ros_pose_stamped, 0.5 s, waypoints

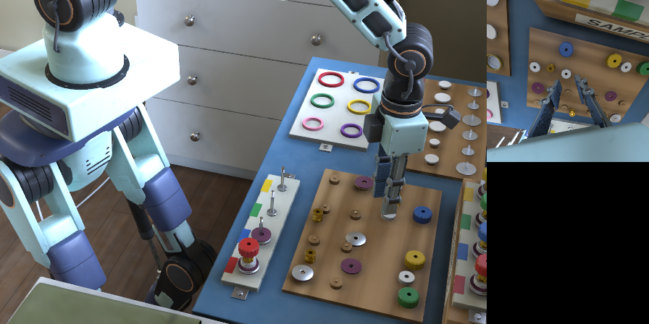R 554 184 62, -1 0 -100, 76 -65 -1, 34. Base. Camera 949 -699 873, -49 61 -62, 78 63 0
pose: {position: {x: 0.5536, y: 0.1837, z: 0.0617}, orientation: {x: -0.909, y: -0.417, z: 0.003, w: 0.002}}
gripper: {position: 0.0338}
base: {forward: 0.0000, left: 0.0000, turn_left: 0.000}

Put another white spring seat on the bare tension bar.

pose: {position: {x: 0.5611, y: 0.1935, z: 0.0580}, orientation: {x: -0.895, y: -0.446, z: -0.003, w: 0.000}}
base: {forward: -0.0002, left: -0.0001, turn_left: 0.000}
